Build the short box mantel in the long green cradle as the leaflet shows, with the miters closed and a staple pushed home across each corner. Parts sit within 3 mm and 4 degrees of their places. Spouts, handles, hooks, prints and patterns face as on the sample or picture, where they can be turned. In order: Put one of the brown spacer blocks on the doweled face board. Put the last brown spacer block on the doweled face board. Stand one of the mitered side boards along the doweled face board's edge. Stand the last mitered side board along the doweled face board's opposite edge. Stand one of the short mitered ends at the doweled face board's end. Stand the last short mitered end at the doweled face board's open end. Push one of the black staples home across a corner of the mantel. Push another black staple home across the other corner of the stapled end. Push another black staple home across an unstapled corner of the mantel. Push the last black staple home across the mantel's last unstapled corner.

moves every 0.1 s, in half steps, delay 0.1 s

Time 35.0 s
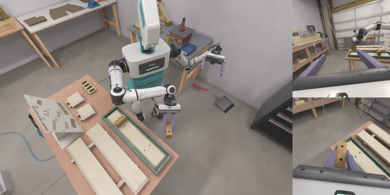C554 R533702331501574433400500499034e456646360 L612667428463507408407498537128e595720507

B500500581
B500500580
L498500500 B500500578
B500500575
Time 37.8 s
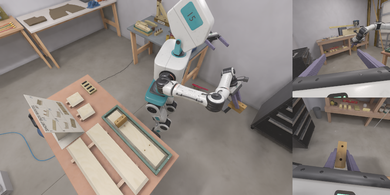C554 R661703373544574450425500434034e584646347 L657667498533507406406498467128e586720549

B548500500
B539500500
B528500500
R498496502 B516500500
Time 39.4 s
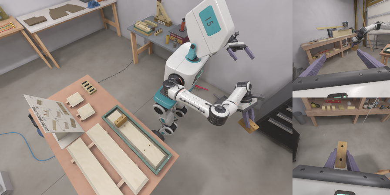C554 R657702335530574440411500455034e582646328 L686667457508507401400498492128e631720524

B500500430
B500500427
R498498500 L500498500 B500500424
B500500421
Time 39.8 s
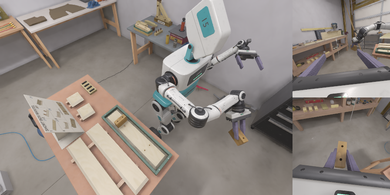C554 R632703316516574435403500476034e557646325 L686667429486507401401498514128e647720507

L500500500500500500500 B500500419
B500500418
B500500417
B500500417
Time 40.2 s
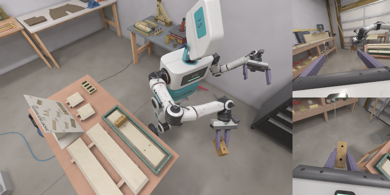C554 R598702301500574433400500501034e529646329 L679667397461507408408498539128e661720483

B500500418
B500500419
B500500421
B500500423
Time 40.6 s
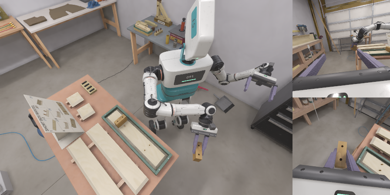C554 R562702296483574435403500526034e501646340 L664667368439507421421498561128e668720456

B500500426
B500500429
B500500434
B500500438
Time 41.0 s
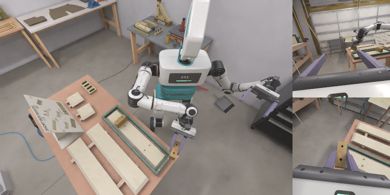C554 R529702299469574441412500547034e480646356 L645667347423507436436498577128e668720431

R502500500 B500500443
B500500448
B500500454
B500500461
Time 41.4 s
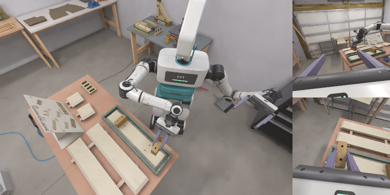C554 R505703306459574447421500561034e466646371 L627667333414507450450498587128e665720411

L502500502 B500500467
R502498498 B500500474
B500500480
B500500487
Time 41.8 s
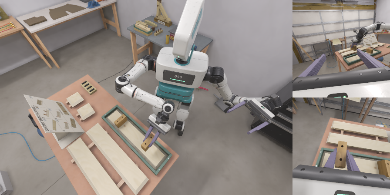C554 R493702311454574451427500568034e459646381 L617667327409507459458499591128e661720400

R502500500 L502500500
hold
hold
hold
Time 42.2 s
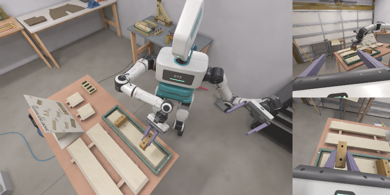C554 R491702312453574452428500569034e458646383 L616667327409507460460498592128e660720398

hold
R500514502
R499530504502500498500
R499554506
R498572508502500498500
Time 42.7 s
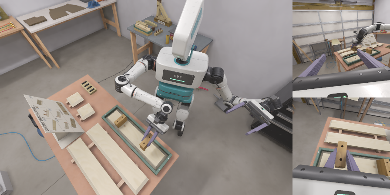C554 R491707313454575452428500570034e458650383 L616667327409507460460498592128e660720398

R499580506500500498500
R499576506
R499560504498500502500
R500538502
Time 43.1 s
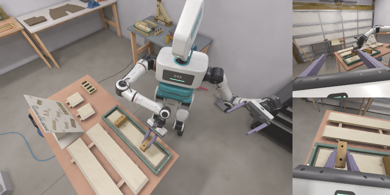C554 R491722314454575453428500570034e457657382 L615667327409507460460498592128e660720398

R500518500
R500504500
hold
hold
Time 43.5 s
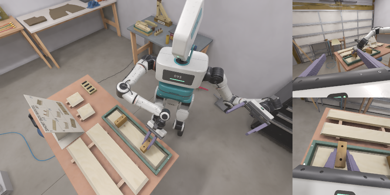C554 R491728314454575452428500570034e458660382 L615667327409507460460499592128e660720398

R500502500500500502500
R502508500
R502512502
R502514502
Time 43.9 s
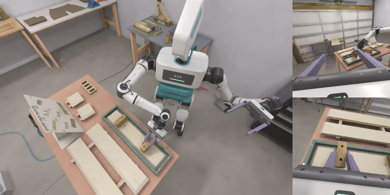C554 R491729315453574452428500570034e459661382 L616667327409507460460498592128e660720398

R502516500
R500516500
R500518502502502498500
R499520504
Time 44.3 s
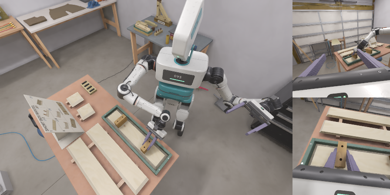C554 R491732315453574452428500570034e459662381 L616667327409507460460498592128e660720398

R499528504504500499500
R499534504
R499534506505500497500e498508502
R499536506
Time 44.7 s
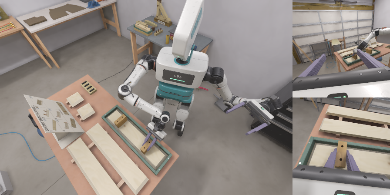C554 R491735315453574452429500570034e459664381 L616667327409507460460499592128e660720398

R499542506507500497500
R498546508
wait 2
R497540505
R499532506506500499500
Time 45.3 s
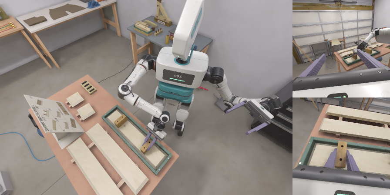C554 R491735315453574452429500570034e459664381 L616667327409507460460499592128e660721398

R499524504504500499500
R499516504502500500500
R500508502
R500504502500500500522
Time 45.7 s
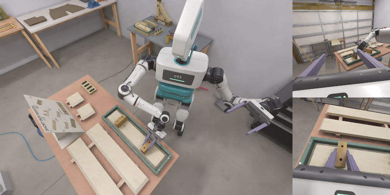C554 R491735315453574452429500570034e459664381 L616667327409507460460499592128e660721398

R500502500
hold
hold
hold
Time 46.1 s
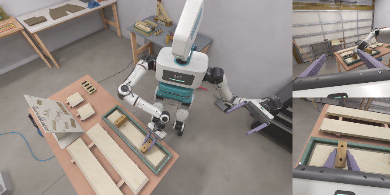C554 R491735315453575452429500570048e459664381 L616667327409507460460499592128e660721398

hold
R500498500
R500488500
R500474500500500502500
R501452504502496502500
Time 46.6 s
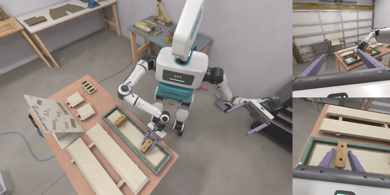C554 R491734315453574452429500570056e459663381 L615667327409507460460499592128e660721398

R506434509505492505500
R510418519511486508500
R516412530514480511500
R521412539518476514500e505436507
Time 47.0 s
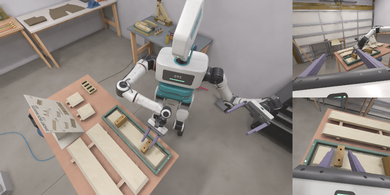C554 R492720317453574452424495565056e458655382 L615667327409507460460498592128e660721398

R525414548519474516500e506432509
R528414553519474516500e511416517
R523418556519474516500e513404525
R510424559517474516500e505410536
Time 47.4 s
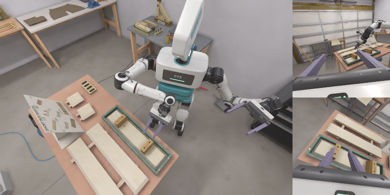C554 R498701327454576453415478547056e459639385 L615667327409507460460498592128e660720398

R494436558517474516500e484446538
R465460550519474516500e459484539
R441486537519474516500e442502543
R425518519517474516500e435514546
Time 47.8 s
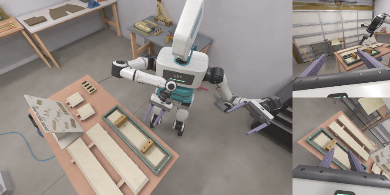C554 R494687340455576454411460522056e452627396 L616667327409507460460498592128e660720398

R418544501517474518500
R419560485516474520500
R426568474514472519500
R433572470514472519500
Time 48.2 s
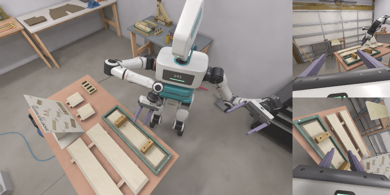C554 R477697340454576454415447498056e440635403 L616667327409507460460498592128e660720398

R436574466512474521500
R439576461512474521500
R441576459512474521500e489530502
R441574459512474523500e495526497
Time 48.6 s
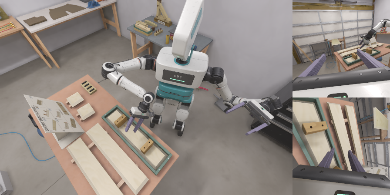C554 R464711333452574452425437478056e436641405 L616667327409507460460498592128e660720398

R441572459510474522500e497528493
R445570458510476522500
R453562462508478522500
R466546468507484516500
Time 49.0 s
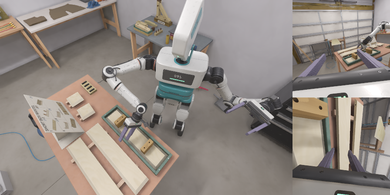C554 R450729323449569449445428458056e436649403 L615667327409507460460499592128e660720398

R478528479504490511500
R490514490501494506500
hold
hold
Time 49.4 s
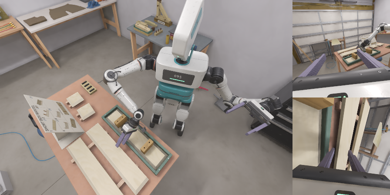C554 R446735319447566447454425452056e437651401 L615667327409507460460498592128e660720398

hold
R497502495503500496503
R492506490503500495500
R487514485506500493500
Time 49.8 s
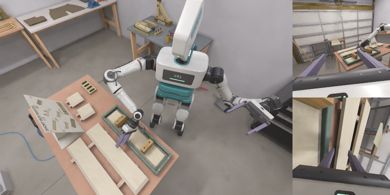C554 R445735319448568448453427451056e437651401 L616667327409507460460498592128e660720398

R484522480506500493500
R480526478503500495500
R480528478
R483524482
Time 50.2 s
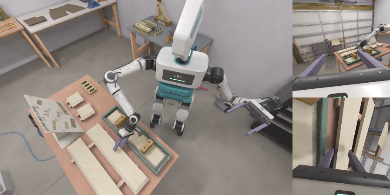C554 R441740314451572450450430449059e437653401 L616667327409507460460498592128e660720398

R486520487
R490512490500500502500
R491504492497500505500
R493494493493500507500
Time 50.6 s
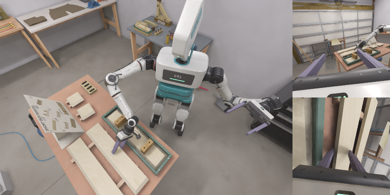C554 R439744311451571450450429449059e438656399 L615667327409507460460498592128e660720398

R493488493490500508500
R495476495487500512500
R498466498485500513500
R496458497485500515500e502490498
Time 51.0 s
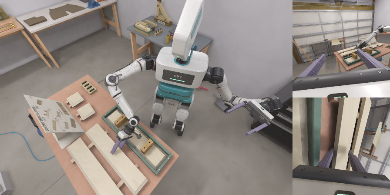C554 R437741310446563444456422455059e438657399 L615667327409507460460498592128e660720398

R497456495485500515500e502488498
R497466495487500512500e502490498
R498478498492500509500e500496500
hold
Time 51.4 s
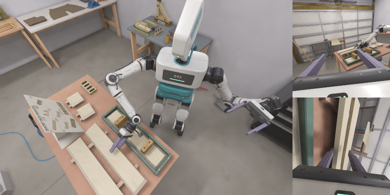C554 R437733309440551438464414464059e438655399 L616667327409507460460498592128e660720398

R500496500
hold
R500500500500500500460
R500500500500500500460
R500500500500500500460
hold
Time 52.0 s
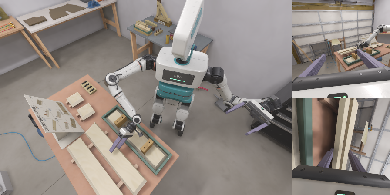C554 R437732309440550438465413464059e438655399 L615667327409507460460498592128e660720398

hold
R500498500500500500464
hold
hold
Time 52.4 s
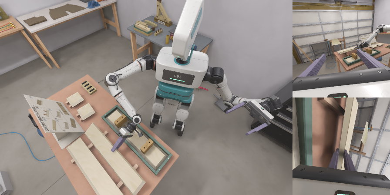C554 R437732309439550438465413465019e438655399 L615667327409507460460498592128e660720398

hold
R502502502
hold
hold
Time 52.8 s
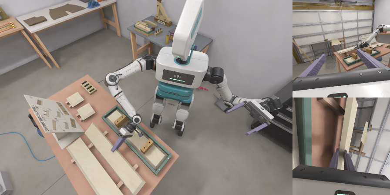C554 R437732309439549438466413465018e438655399 L615667327409507460460498592128e660720398

hold
hold
R502492500
R504482503503500496500
R508460510505500495500
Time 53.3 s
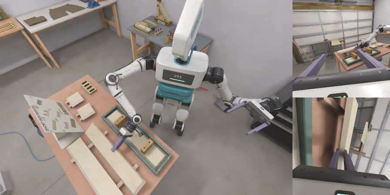C554 R437731310440551438465414464018e438655399 L615667326409507460460498592128e660720398

R519440518505500495500
R535434536508500491500
R549436549511500488500e492450527
R555442558513500488500e497452524
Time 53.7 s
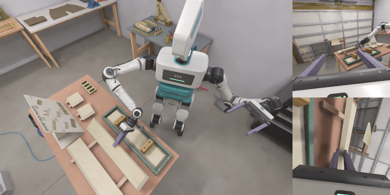C554 R444718317445561443458420457018e435644405 L615667326409507460460498592128e660720398

R562450564513500488500e500458520
R566454567513500488500e500464518
R565456569511500488500e505466515
R567458569508500489500
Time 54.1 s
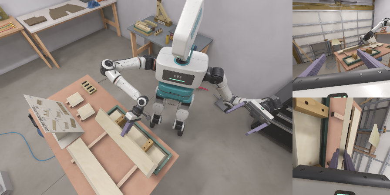C554 R457709330450570449451429450018e435638409 L615667327409507460460498592128e660720398

R567460569507500493500
R568458567507500495500
R569458563505500495500
R572456558505500495500e529460490
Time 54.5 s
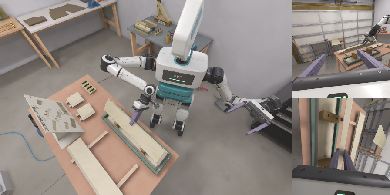C554 R473699347455577454446436445018e438629410 L615667326409507460460498592128e660720398

R577456551506500493500e538458485
R575458544508500489500e533464488
R563466540513500486500e522474494
R536480532518500481500e496494509
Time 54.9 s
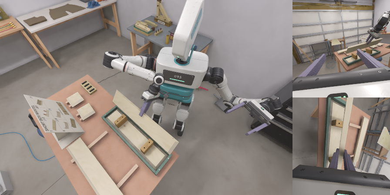C554 R487692356460582460442443441018e444623408 L616667326409507460460498592128e660720398

R505496524521500478500e470518525
R476514505523500476500e455538531
R461526490523500476500e455546528
R461534480523502476500e466546515
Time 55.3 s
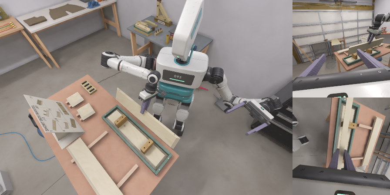C554 R486694359478595477434469432018e436629414 L615667327409507460460498592128e660720398

R469538473523502476500e479542502
R476542477522502480500
R483546482520500484500
R492548488515500489500
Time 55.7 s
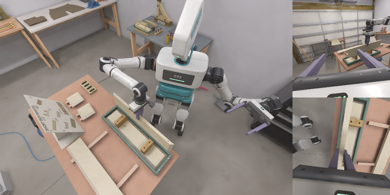C554 R480704354495600495431493428018e433638413 L615667326409507460460498592128e660720398

R495548493511502496500
R498538498505500503500
R500524498501500504500
hold
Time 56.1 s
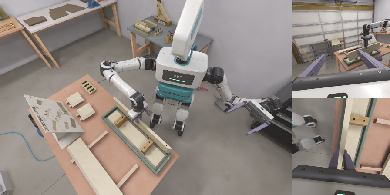C554 R479712353495600500430497428018e433641410 L615667326409507460460498592128e660720398

R500500500
hold
hold
R500500498500500502500
R498504498
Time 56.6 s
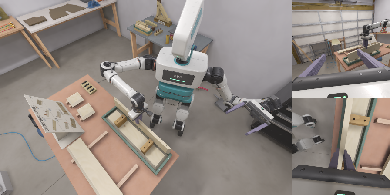C554 R479713353495600500430497429018e433642409 L615667327409507460460498592128e660720398

R499510496502498502500
R499514496502498502500
R501518496500500502500
R500518498
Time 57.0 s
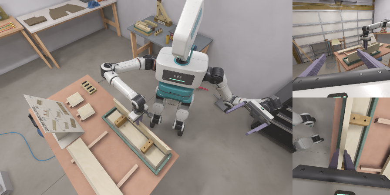C554 R479716352493600501431496428018e434643408 L615667326409507460460498592128e660720398

R503516496
R505514495
R503514496498500500500
R500516498498500498500
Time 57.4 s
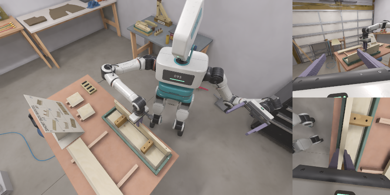C554 R480721351493600500430495428018e434645406 L615667327409507460460498592128e660720398

R498518500499500496500
R498518502499500494500e492506511
R496520501499500494500e492508511
R496520501501500494500e495510505
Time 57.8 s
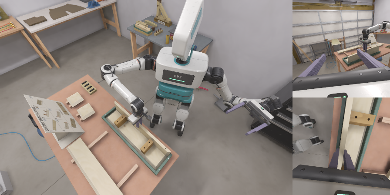C554 R479725351497600500430498428018e433647408 L615667327409507460460498592128e660720398

R496516501
R498510500502500500500
R498512500502500500500
hold
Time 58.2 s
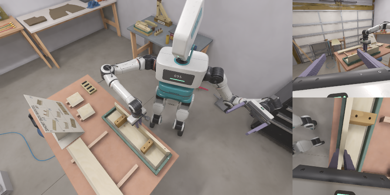C554 R478726351500600500430500428018e432648409 L616667327409507460460499592128e660720398

hold
hold
R500508502
R500506502
R500502502
R500502500502500502522
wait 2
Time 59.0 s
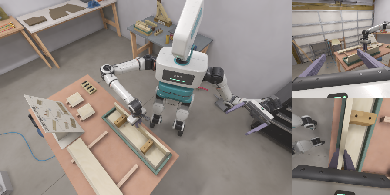C554 R478726351500600500430500428018e432648409 L615667327409507460460499592128e660720398

hold
hold
hold
R498498502
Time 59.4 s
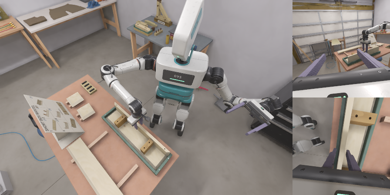C554 R479727351500600501430500428040e432648409 L616667327409507460460498592128e660720398

R498488502
R498476500
R495462493495500503500
R488452487490500508500
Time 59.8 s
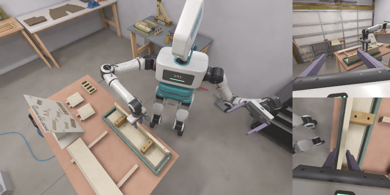C554 R478722351498600499430498428040e432646409 L615667327409507460460498592128e660720398

R477456475485500515500
R465466462479500520500
R451480449477500524500
R443494441474500525511
